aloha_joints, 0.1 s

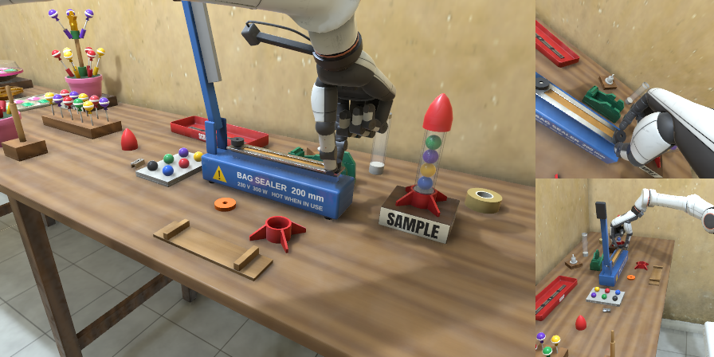R joints 43 28 68 9 67 -68, 642 -406 105, 0 0 -100, 100 -5 0, 16, tips 17 39 177, 26 89 178, 9 63 93, -14 60 84, -31 58 76. Torso joints 262. Base. Camera 59 -600 344, 79 45 -42, 49 -87 0
[0.754, 0.485, 1.182, 0.157, 1.176, -1.190, 0.11, 0.017, 0.039, 0.177, 0.026, 0.089, 0.178, 0.009, 0.063, 0.093, -0.014, 0.060, 0.084, -0.031, 0.058, 0.076, 0.262, 0.000, 0.000, 0.000]

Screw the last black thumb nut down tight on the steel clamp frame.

[0.754, 0.486, 1.182, 0.157, 1.176, -1.190, 0.04, 0.002, 0.047, 0.177, 0.040, 0.082, 0.178, 0.009, 0.064, 0.095, -0.014, 0.059, 0.086, -0.031, 0.058, 0.077, 0.262, 0.000, 0.000, 0.000]
